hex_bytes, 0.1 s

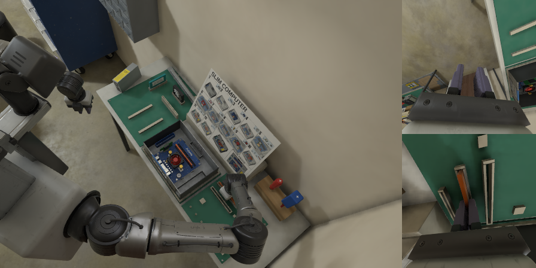R 220 1222 305, 0 100 0, -80 0 -60, 5. L -419 1052 617, 1 100 0, 100 -1 3, 24. Base. Camera 1254, 7 90 44, 100 -8 0

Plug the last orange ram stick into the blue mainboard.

8017FD7A9800800800FFF800800800800800800BD6800800800
